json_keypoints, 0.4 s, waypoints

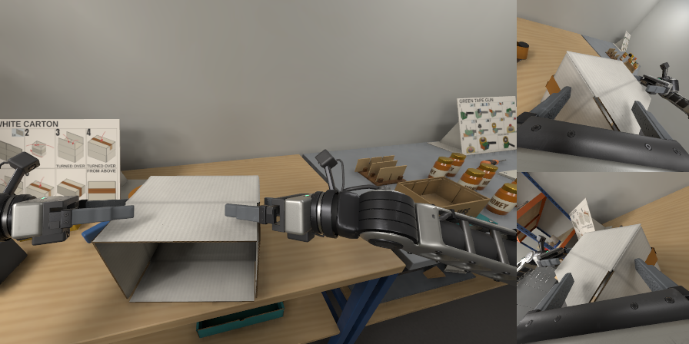R 407 7 187, 48 82 -31, 69 -57 -43, 110. L 406 251 185, 49 -82 -31, -69 -58 43, 110. Base. Camera 130 -1 423, 86 -1 -50, -1 -100 0
{"right": {"points": [349.0, -91.5, 223.8, 362.0, 44.0, 214.9, 452.2, -30.6, 158.5]}, "left": {"points": [347.4, 349.2, 221.8, 360.8, 213.7, 213.3, 451.0, 288.5, 157.0]}, "base": [0.0, 0.0, 0.000]}

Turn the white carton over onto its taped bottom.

{"right": {"points": [351.7, -84.2, 224.0, 364.8, 51.3, 215.0, 454.8, -23.5, 158.4]}, "left": {"points": [349.3, 342.4, 222.0, 362.6, 206.9, 213.3, 452.7, 281.7, 156.9]}, "base": [-0.1, 0.0, 0.000]}
